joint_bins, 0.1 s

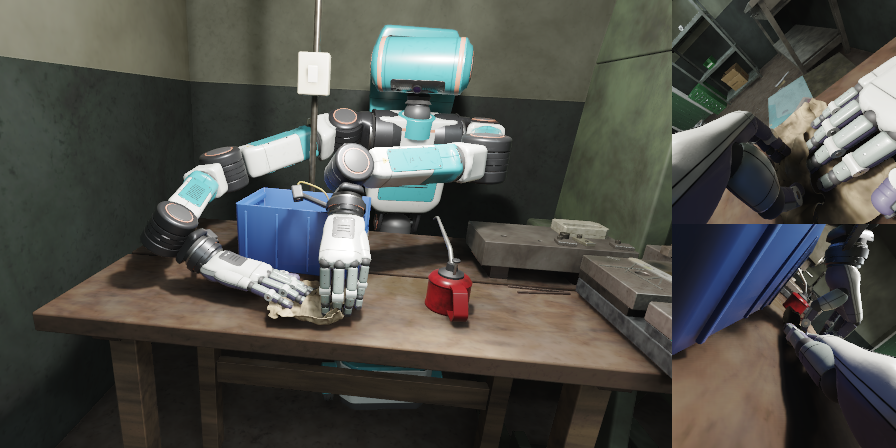R joints 68 63 -58 66 134 -74 -88, 589 -357 677, 9 33 -94, 25 91 34, 24, tips 56 104 74, 27 138 95, 5 148 99, -17 140 94, -39 120 81. L joints 102 -17 -92 55 54 -73 72, 638 -252 735, -1 -1 -100, -99 11 1, 37, tips 15 -21 122, 21 -73 124, 4 -73 123, -13 -75 120, -28 -77 107. Torso joints 169. Camera 1205 -301 1036, -95 9 -29, 7 100 5

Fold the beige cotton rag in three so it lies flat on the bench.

131 129 129 129 126 126 132 37 128 128 128 128 128 128 128 128 128 128 129 127 128 128 128 128 128 128 128 128 128 128 107 128 128 128 128 128 127 128 128 128 128 128 128 128 128 128 128
